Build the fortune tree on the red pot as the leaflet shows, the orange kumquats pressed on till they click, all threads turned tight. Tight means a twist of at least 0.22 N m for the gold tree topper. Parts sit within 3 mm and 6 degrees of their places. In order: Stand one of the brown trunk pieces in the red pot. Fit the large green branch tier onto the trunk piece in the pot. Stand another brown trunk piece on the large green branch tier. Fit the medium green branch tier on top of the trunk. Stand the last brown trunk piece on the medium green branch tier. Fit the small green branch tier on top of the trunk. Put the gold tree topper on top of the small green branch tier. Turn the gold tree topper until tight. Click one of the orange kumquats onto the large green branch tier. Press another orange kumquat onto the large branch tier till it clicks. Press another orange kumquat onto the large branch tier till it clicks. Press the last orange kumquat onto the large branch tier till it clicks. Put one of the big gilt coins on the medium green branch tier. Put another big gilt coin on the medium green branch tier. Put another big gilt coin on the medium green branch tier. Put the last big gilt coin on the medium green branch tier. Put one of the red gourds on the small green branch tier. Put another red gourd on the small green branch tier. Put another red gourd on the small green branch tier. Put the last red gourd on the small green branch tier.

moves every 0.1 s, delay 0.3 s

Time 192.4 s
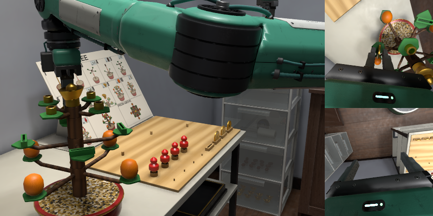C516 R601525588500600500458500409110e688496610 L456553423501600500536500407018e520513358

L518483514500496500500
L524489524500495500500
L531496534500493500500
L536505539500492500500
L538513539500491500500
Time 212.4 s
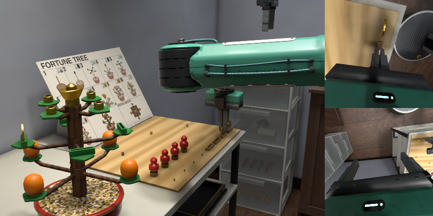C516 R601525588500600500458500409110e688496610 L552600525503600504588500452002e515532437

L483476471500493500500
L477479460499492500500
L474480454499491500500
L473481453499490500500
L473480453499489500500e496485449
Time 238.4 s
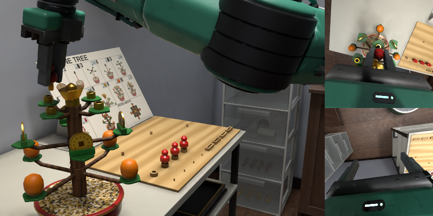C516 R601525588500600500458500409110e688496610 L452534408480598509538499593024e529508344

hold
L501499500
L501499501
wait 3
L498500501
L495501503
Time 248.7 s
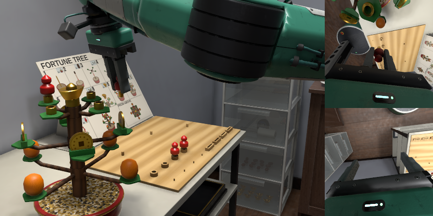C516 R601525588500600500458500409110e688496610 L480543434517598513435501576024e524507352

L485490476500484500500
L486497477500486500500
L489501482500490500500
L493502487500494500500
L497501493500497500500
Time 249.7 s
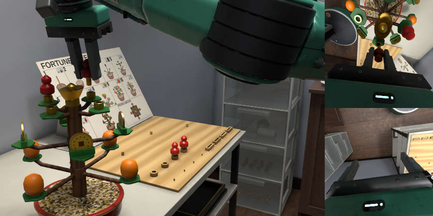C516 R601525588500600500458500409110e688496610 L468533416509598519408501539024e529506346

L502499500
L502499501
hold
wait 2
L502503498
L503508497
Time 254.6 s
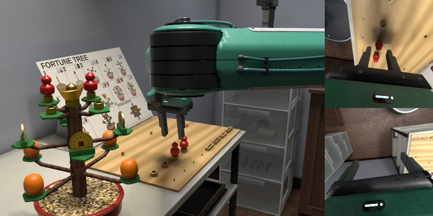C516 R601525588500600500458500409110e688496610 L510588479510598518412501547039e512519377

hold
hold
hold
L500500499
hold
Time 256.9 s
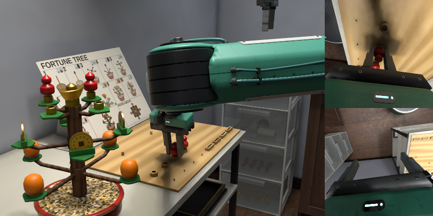C516 R601525588500600500458500409110e688496610 L511602481510598518412500547024e511526381

L501499499
L501498499
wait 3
L501491499
L500481498
L498472492500499501500
L495467483500497500500
L490465472500495500500e509481471
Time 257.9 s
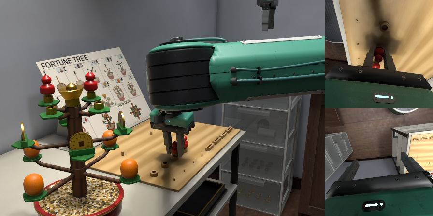C516 R601525588500600500458500409110e688496610 L512601481510598518412500547024e511525381

L487465463500494500500
L486465459500493500500
L486465459500493500500
L486466460500494500500
L485465460499494500500
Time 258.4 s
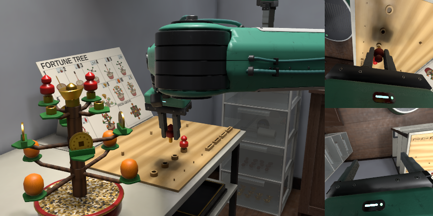C516 R601525588500600500458500409110e688497610 L508584471508598519409500542024e515517369

L485465460499493500500
L486465460500493500500e518491474
L486466460500493500500e518493475
L485466460500493500500e518494477
L485466459499493500500
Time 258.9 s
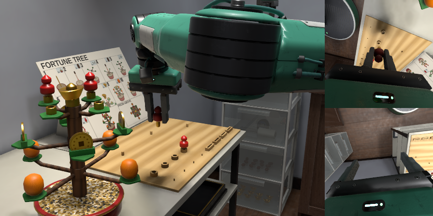C516 R601525588500600500458500409110e687497610 L500567451506598519405500531024e525513350

L486466459499493500500
L486466460500493500500
L486466460500493500500
L484465461499493500500
L481466462499493500500
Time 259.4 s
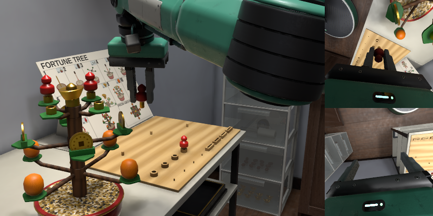C516 R601525588500600500458500409110e688496610 L492549430504598520402500519024e535510337

L477468463500493500500
L473472463500493500500e502491500
L468482466500493500500
L464492470499493501500
L465504477499493501500
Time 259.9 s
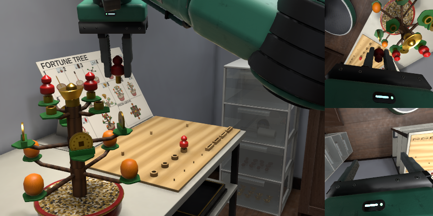C516 R601525588500600500458500409110e688496610 L482530407501598521400500505024e540509332

L469512484499494501500
L475517489500496501500
L481516493500497501500
L487513496
L492509499500499500500
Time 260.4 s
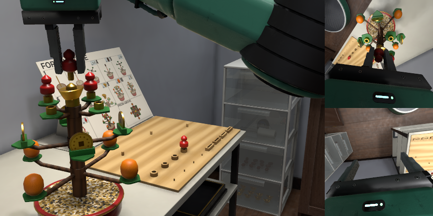C516 R601525588500600500458500409110e688496610 L466526393499598521400500493024e538507335

L497505500500499500500
hold
hold
hold
hold
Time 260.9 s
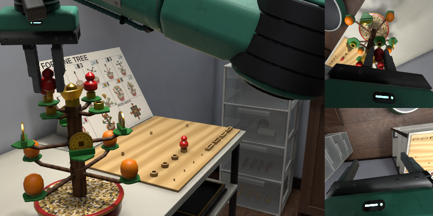C516 R601525588500600500458500409110e688496610 L457534391498598520401500489024e536508337

hold
hold
L501498501
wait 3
L502504499
L502509498
L501510498
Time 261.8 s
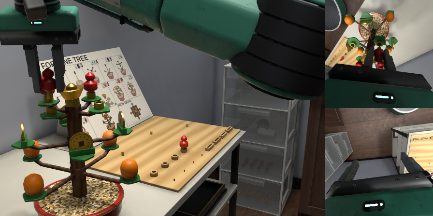C516 R601525588500600500458500409110e688496610 L457534391498598520401500489024e536508337

L501507499
hold
L502501500
hold
hold
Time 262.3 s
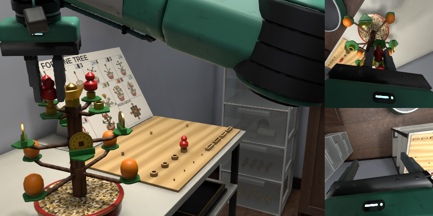C516 R601525588500600500458500409110e688496610 L457538390498598520401500489024e537509336

L501502500
L502505500
L502505500
L502503500
hold
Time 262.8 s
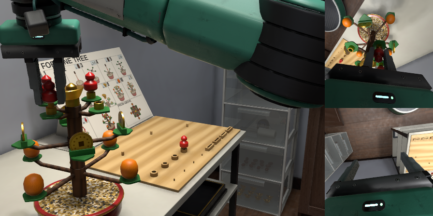C516 R601525588500600500458500409110e688496610 L457539391498598520401500489024e537510336

hold
L502501500500500500518
hold
hold
hold
hold
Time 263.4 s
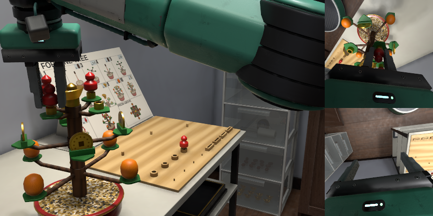C516 R601525588500600500458500409110e688496610 L457540391497598520401500489035e537510335

L501498500
hold
hold
hold
L501490501499502500500
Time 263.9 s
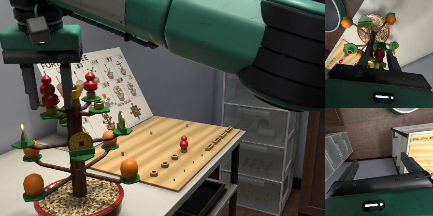C516 R601525588500600500458500409110e688496610 L457541391497598520401500489042e537511335

L501480503499504500500
L502475506499506500500
L503475510498507500500
L507473518497509500500
L511473528496510500500e489482518
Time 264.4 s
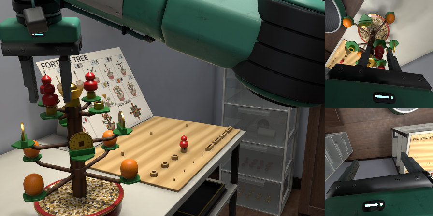C516 R601525588500600500458500409110e688496610 L457536391498598520400500492042e536509337

L517479538496512500500
L521486546496514500500
L524496548496515501500
L525505547496515501500
L527514544496515501500
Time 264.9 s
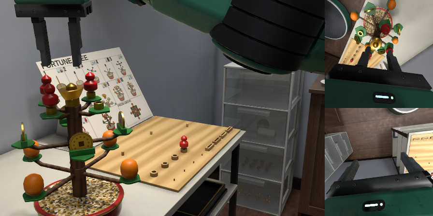C516 R601525588500600500458500409110e688496610 L461524403501599514400500509042e531502344

L527520542496515501500
L526526539496515501500
L525530537497515502500e490502516
L525533535497514502500e490504516
L525533535497514502497e489504519
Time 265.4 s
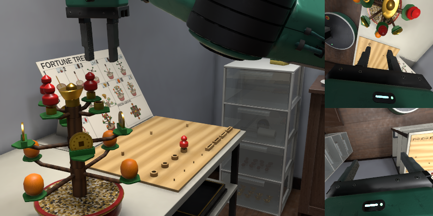C516 R601525588500600500458500409110e688496610 L474528428502600506407500536042e525501353

L525534535497515502500
L525533535497515503500
L525533535497514503500
L525532535497514503500
L525532535498514503500
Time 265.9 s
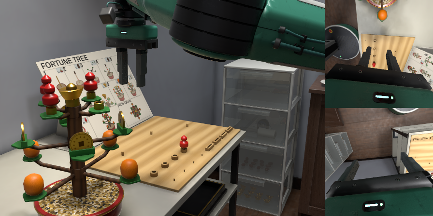C516 R601525588500600500458500409110e688496610 L487545447499600499420500560039e520503362

L524533535498515503500
L524533535498515503500e489507536
L525533535498514503500
L524531534498514504500
L523531533499513504500
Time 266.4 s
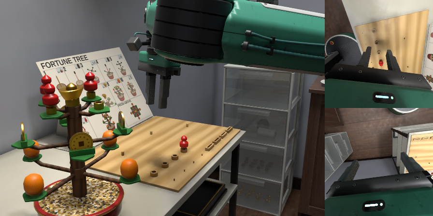C516 R601525588500600500458500409110e688496610 L500563467492599494438500579039e513507377

L521528529499512503500
L518525525499511503500
L515521520500509502500
L513517515500507502500
L509512510500505502500
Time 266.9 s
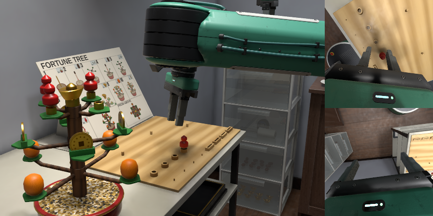C516 R601525588500600500458500409110e688496610 L512581485484598493460500592039e509512397

L506508507500504501500
L503504503
hold
hold
hold
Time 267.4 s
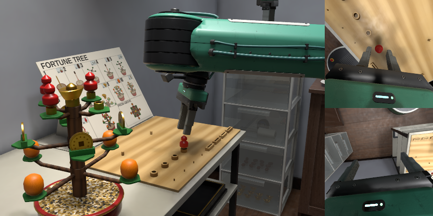C516 R601525588500600500458500409110e688496610 L518589493480598494471500596039e509516408

L501499499
hold
L501499498
hold
L500500498
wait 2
L500509499e500501503
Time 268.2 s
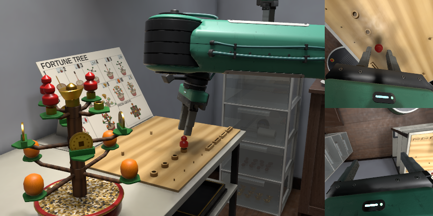C516 R601525588500600500458500409110e688496610 L518590493480598494472500596039e509517408

L499518499e500507505
L499522499
L500521499
L501516499
L501510499
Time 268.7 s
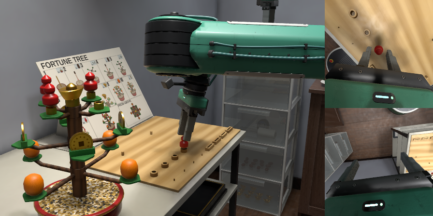C516 R601525588500600500458500409110e688496610 L518595493480598494472500596039e509518408

L500505499
hold
hold
L501499499500500500461
hold
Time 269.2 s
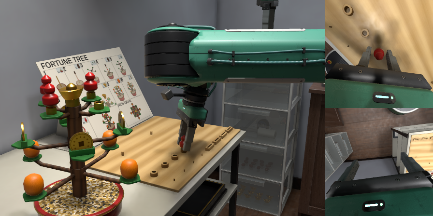C516 R601525588500600500458500409110e688496610 L518602493480598494472500596039e509522409

hold
hold
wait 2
L500490499
L500481498
L498473492501501500500
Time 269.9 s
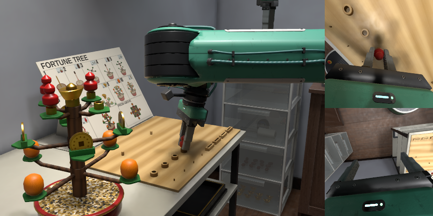C516 R601525588500600500458500409110e688496610 L518602493480598494472500596024e509522409

L494470483500503500500
L489469471500506500500
L486470462500508500500e504481456
L484470457500508500500
L484470457500508500500
